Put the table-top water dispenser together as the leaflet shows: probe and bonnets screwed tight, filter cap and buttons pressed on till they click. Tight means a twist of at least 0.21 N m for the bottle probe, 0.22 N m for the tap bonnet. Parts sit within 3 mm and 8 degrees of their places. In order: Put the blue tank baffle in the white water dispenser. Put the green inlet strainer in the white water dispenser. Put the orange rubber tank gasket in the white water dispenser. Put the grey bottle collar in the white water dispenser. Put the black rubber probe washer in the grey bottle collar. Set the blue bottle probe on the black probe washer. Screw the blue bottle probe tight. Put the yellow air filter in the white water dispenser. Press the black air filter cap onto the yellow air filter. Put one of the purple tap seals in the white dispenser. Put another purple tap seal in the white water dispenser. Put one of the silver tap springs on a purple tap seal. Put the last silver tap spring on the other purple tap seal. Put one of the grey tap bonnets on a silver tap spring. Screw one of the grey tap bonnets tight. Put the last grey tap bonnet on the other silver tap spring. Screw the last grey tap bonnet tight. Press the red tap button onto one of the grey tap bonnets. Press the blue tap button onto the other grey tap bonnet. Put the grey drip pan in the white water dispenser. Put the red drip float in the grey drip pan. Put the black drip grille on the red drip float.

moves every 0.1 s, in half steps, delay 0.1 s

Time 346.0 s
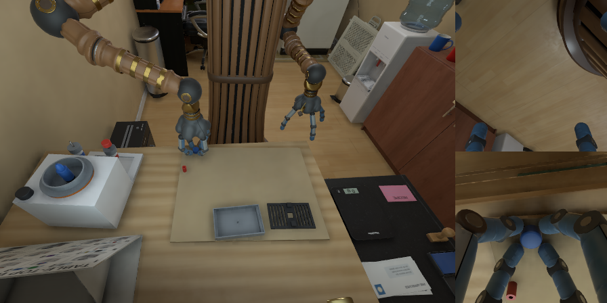C549 R473671399500600500569500428032t500474679i526500679m500526679r474500679e382557420 L606686462511599500403510478196t500610679i610500679m500390679r390500679e584609564

Rt500505500i495500500m500494500r506500500
Rt500505500i494500500m500494500r506500500
Rt500500499i494500500m500498499r501500499
Rt500505497i493500496m500492495r508500495
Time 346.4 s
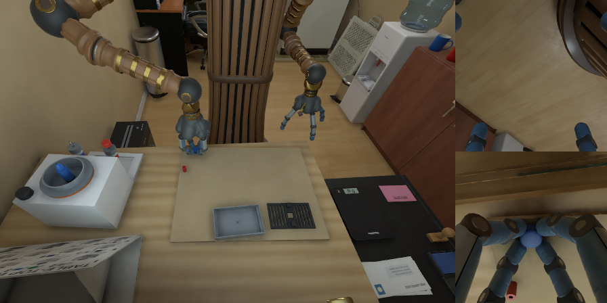C549 R473671399500600500569500428024t500478680i522500680m500522681r478500680e382557420 L606686462511599500403510478196t500610679i610500679m500390679r390500679e584609564

Rt500509494i487500492m500485491r514500491
hold
Rt500509496m499487494r513500494
hold
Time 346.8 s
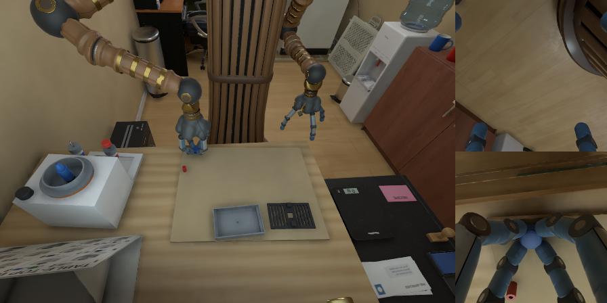C549 R473671399500600500569500428022t500479678i521499679m501521679r479500678e382557420 L606686462511599500403510478196t500610679i610500679m500390679r390500679e584609564

hold
R494478500
R484456499
R460444494
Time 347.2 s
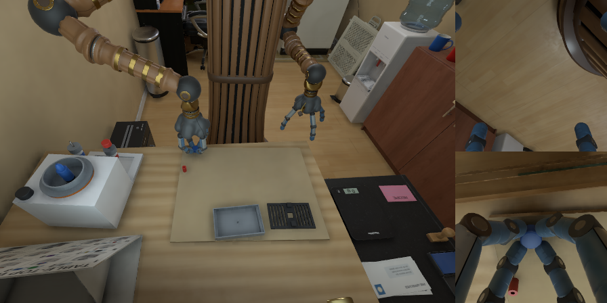C549 R472668399500600500569500428022t500479679i521500679m500521679r479500679e381556421 L606686462511599500403510478196t500610679i610500679m500390679r390500679e584609564

R436440491m499486493r514500493e453428534
R418438489t500510495i486501492m499484492r516500492e446414546
R412440486t500511494i484501491m499482490r518500490
R409444484t500512494i483501491
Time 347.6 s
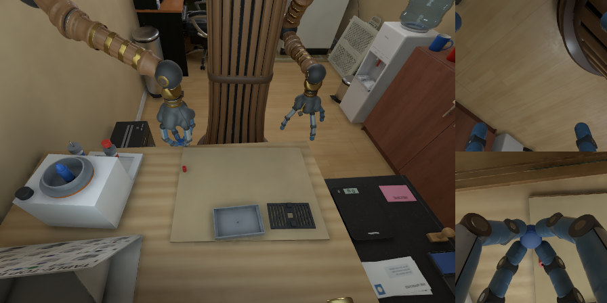C549 R457655396500600499569500428022t500479679i521500678m500521679r479500679e371541428 L606686462511599500403510478196t500610679i610500679m500390679r390500679e584610564

R407446484
R407450484r518500490e465426563 Le500500498
R407450482t500508496i489500494m500487493r513500493e474428559
R407452480e478436559
